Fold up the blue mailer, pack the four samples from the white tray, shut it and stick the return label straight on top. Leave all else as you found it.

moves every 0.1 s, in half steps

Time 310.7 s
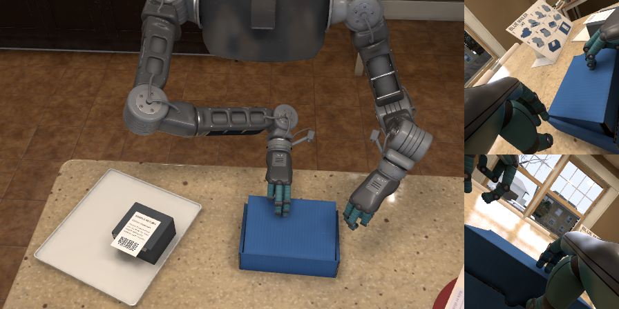C548 R530756444496590457490457410050t515514625i524579626m506580625r490541565e448699474 L573745426496600496573505568020t515470624i524436625m506435625r490460566e614744515

R501502506540500496500t500494500i500507500m500506500
R501502506542500496500t500496500i499506499m500505500r500500501e478494502
R500506502542500494500i499504499
R500510500540500494500
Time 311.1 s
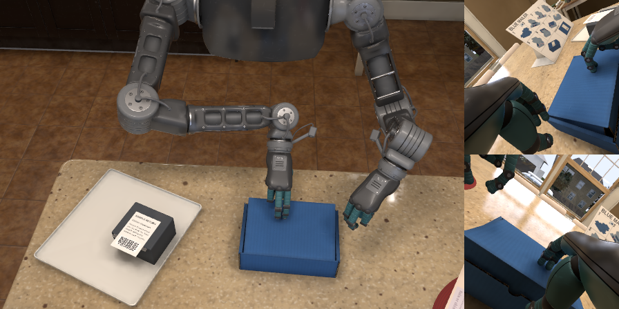C548 R530757446498599484489484402062t515509625i524586625m506587625r490541565e443699474 L573745426496600496573505568020t515470624i524436625m506435625r490460566e614744515

R500520500534500495500i500499500m501500500
R500526502526500496500
R500520502516500499500r500500501
Ri500499500m500498500
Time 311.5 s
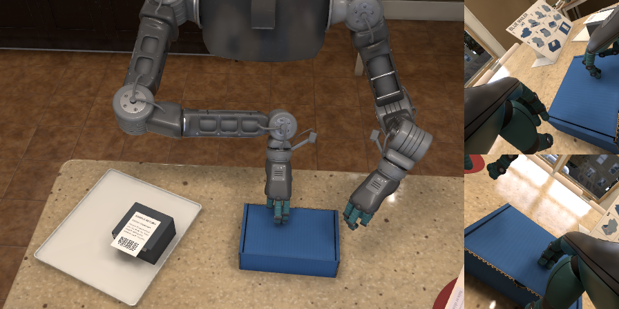C548 R530761446500600503489503401063t515509625i524585625m507588625r490541566e442701475 L573745426496600496573505568020t515470624i524436625m506435625r490460566e614744515

hold
Rm500497500
hold
R494496505492500501500m500497501 L490508497
R485486511478500502500e488488499 L471522493
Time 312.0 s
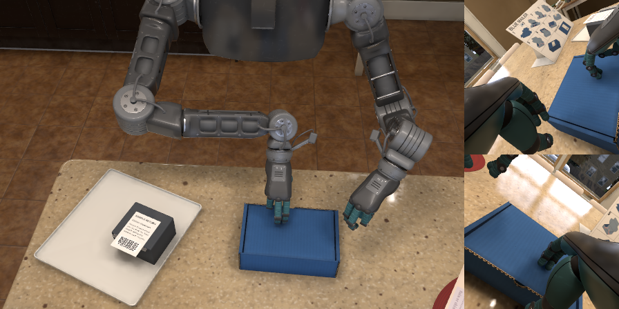C548 R530761447500600502489502401061t515509625i523585625m507585625r490541566e442701475 L573745425496600496573505568020t515470624i524436625m506435625r490460566e614744515

R473480515466500503500e484486500 L455536490
R465486515462500504500e482490502 L449540489
R461498516462500506500e484498503 L451542491
R459508516462500506500e486502505 L455538490
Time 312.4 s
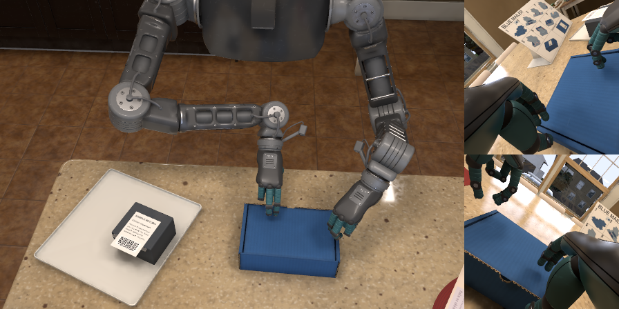C548 R523758449498597477489477403061t515509625i523585625m506584626r490541566e438699476 L564752423496600497573505568020t515470624i524436625m506435625r490460566e609746515

R457514514460500506500e488506505 L463538491
R457516514460500504500e491510507 L477534494
R462516506466500503500e495510507 L490530497
R471516493476500502500e496504504 L498526500
